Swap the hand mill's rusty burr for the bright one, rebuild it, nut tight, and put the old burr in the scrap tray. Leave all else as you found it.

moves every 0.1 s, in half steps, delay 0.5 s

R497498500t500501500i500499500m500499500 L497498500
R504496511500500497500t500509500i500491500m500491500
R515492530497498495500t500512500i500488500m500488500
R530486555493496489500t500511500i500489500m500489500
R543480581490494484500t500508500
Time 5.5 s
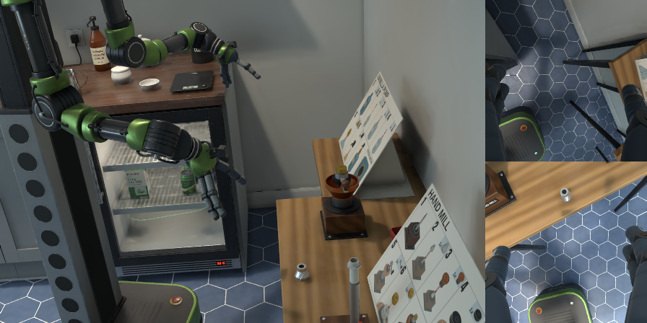C527 R479684570549586485461507408126t500425646i512574647m488574647e372629609 L486684788541590510578470446126t500575645i512426647m488426647e396629725

R553476600489494478500t500510501i500493501m500493501
R560472610489494476500t500502500i500498500m500498500
R563470613489492476500t500509501i500493501m500493501
R562470614489492476500t500524499i500482500m500482500
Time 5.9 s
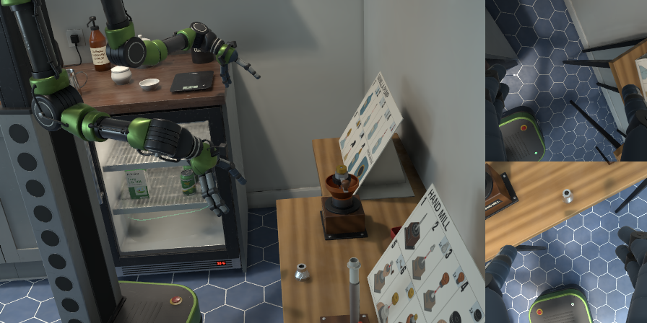C527 R480683573550585485461507408111t500435646i512564647m488564647e371629609 L486684788541591510578470446126t500575645i512426647m488426647e396629725

R563470616489492476500t500503500i500498500m500498500
R563470616489492476500t500512499i500489500m500489500
R562472614489492476500t500485499i500509499m500509499
R559472612488492477500i500508499m500508499
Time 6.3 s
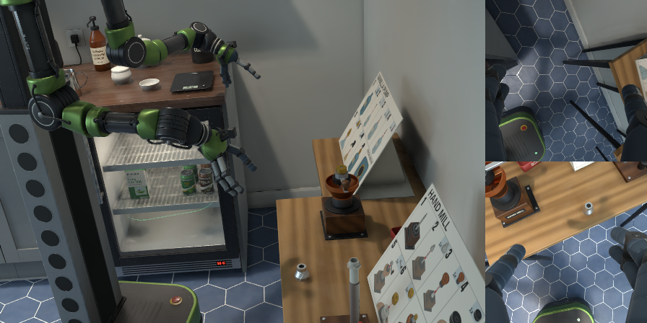C527 R488680586558579482464505407097t500443646i512558648m488558648e369629611 L486684788541591510578470446126t500575645i512426647m488426647e396629725

R553474600489494478500
R541478582491496482500
R526484557494496488500
R513490531
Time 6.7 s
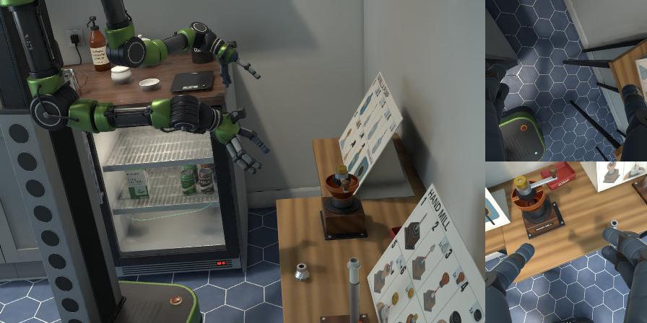C527 R500675606570569479469503405074t500456647i512547648m488547648e369629611 L486684788541591510578470446126t500575645i512426647m488426647e396629725

hold
hold
R498498499501500498500
hold
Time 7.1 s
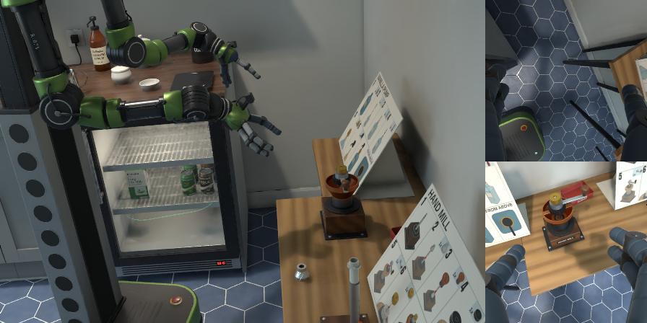C527 R508671621577559477472500404097t500443646i512556647m488556647e374629611 L486684788541591510578470446126t500575645i512426647m488426647e396629725

hold
hold
B503499500
B510496500
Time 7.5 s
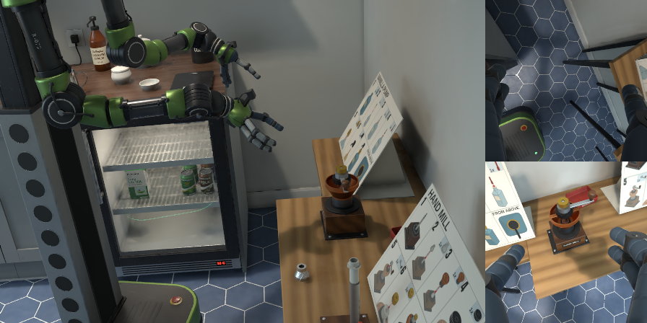C527 R510670624579558478473500404097t500442646i512557647m488557647e375629611 L486684788541591510578470446126t500575645i512426647m488426647e396629725

R498500499 L500498497 B521493500
B531490500
B540487500
B547484500
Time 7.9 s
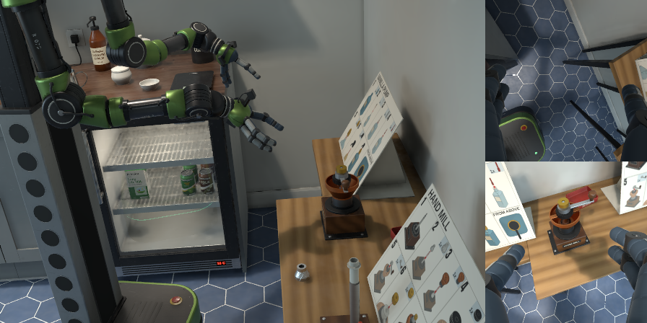C527 R510670624579557478473500404097t500442646i512557647m488557647e375629611 L486684788541591510578470446126t500575645i512426647m488426647e396629725

B553482500
B555481500
B555481500
B554482500
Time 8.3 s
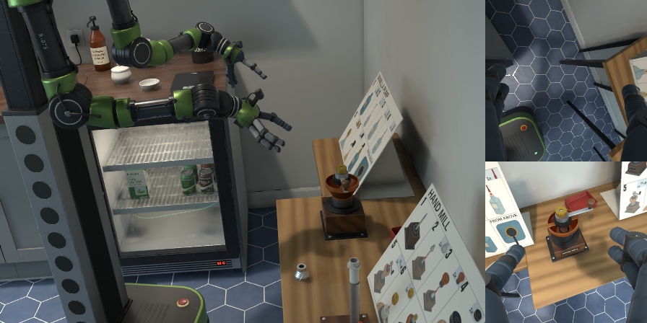C527 R515669621579557477473500404097t500442646i512557647m488557647e382629607 L492684784542590510578470446126t500575645i512426647m488426647e403629720

B551483500
B545485500
B538487500
B530490500
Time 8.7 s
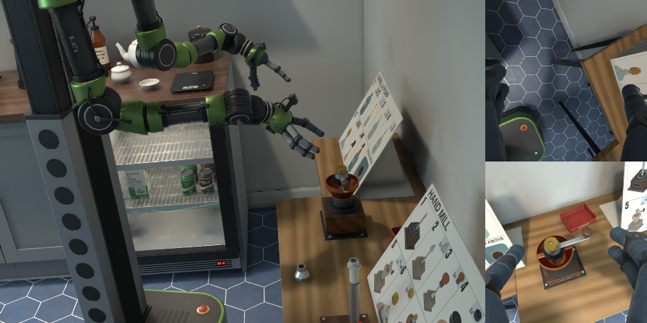C527 R539670607579557478473500404097t500442646i512557647m488557647e402629596 L516684770541591510579470446126t500575645i512426647m488426647e423629709

B520493500
B509497500
hold
hold
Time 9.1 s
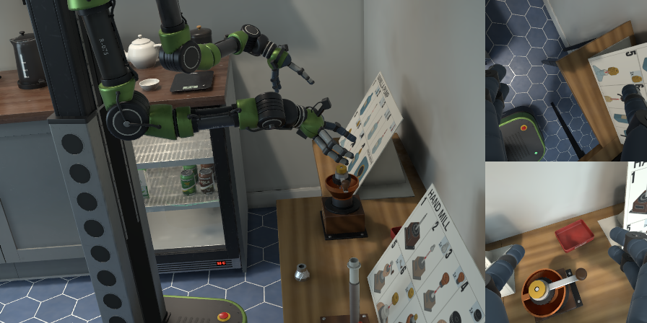C527 R559671595579558478473500404097t500442646i512557647m488557647e422629584 L535684759541591510579470446126t500575645i512426647m488426647e442629697

hold
hold
hold
hold
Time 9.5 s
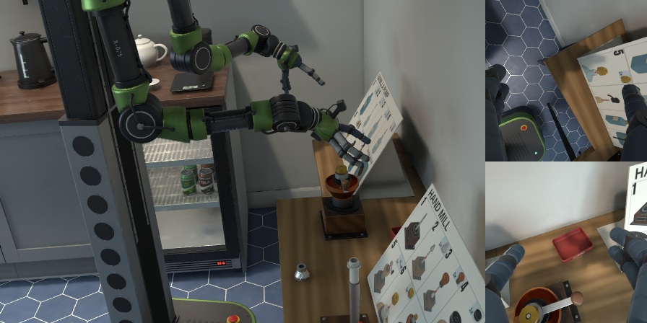C527 R565671591579558478473500404097t500442646i512557647m488557647e430629579 L541684755541591510579471446126t500575645i512426647m488426647e451629692

hold
hold
hold
hold
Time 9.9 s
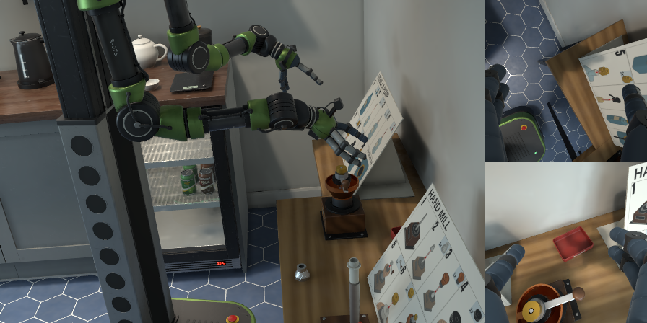C527 R564670592579557478473500404097t500442646i512557647m488557647e430629579 L540684756541590510578470446126t500575645i512426647m488426647e451629692

hold
hold
R495504509502510510500t500502500i500499500m500499500
R491508521505520519500t500504500i500496500m500496500
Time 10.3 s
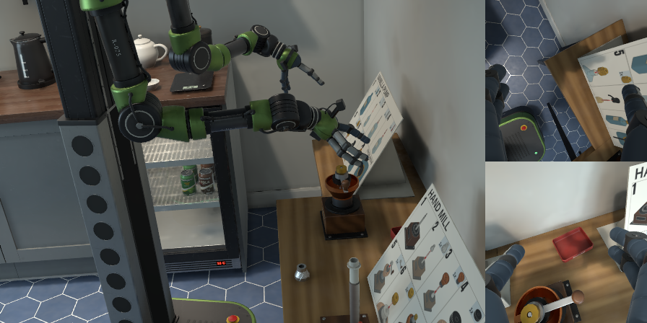C527 R565670592579557478473500404097t500442646i512557647m488557647e430629579 L541684755541591510578470446126t500575645i512426647m488426647e451629692

R486510533507530529500
R484510536511534534500t500504500i500496500m500496500
R483512537512536536500t500504500i500496500m500496500
R483514537515538535500t500504500i500496500m500496500
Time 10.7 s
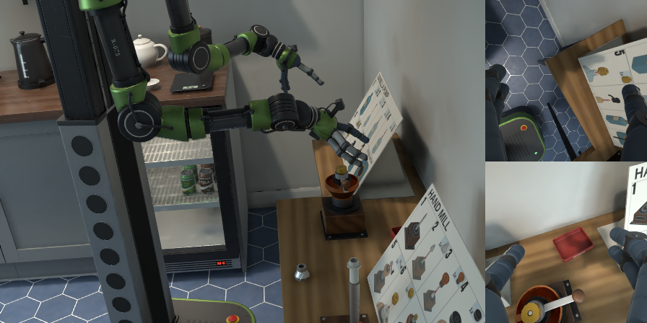C527 R565670592579557478472500404097t500442646i512557647m488557647e430629579 L541684756541591510578470446126t500575645i512426647m488426647e451629692

R484516536517538537500t500504500i500496500m500496500
R484516536518538535500t500504500i500496500m500496500
R485518534521538535500t500504500i500496500m500496500
R485520534522538533500t500504500i500496500m500496500
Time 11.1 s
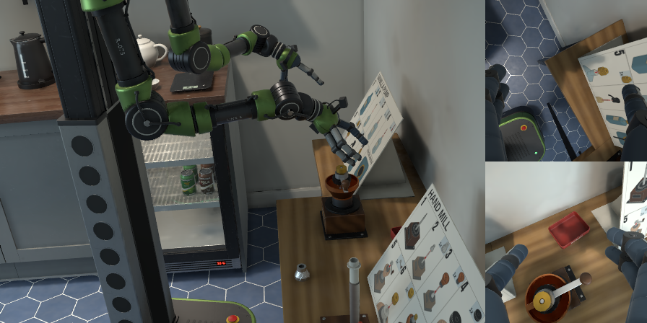C527 R562672597565570469459498409089t500447646i512553647m488553647e433628580 L541684756541591510578470446126t500575645i512426647m488426647e451629692

R486522533523538532500t500505500i500496500m500496500
R485526531523538532500t500505500i500495500m500495500
R486528527525538530500t500505500i500495500m500495500
R488532524529538528500t500505500i500495500m500495500
